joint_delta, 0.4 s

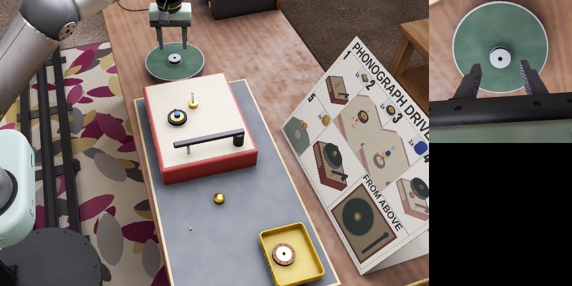R joints -9 45 36 70 -26 73 -31, 587 302 887, -1 -1 -100, -97 26 0, 56. Torso joints 387. Base. Camera 433 -662 1628, 17 61 -78, 96 -28 0

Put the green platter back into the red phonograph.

R497504499500498494502500 B500500500
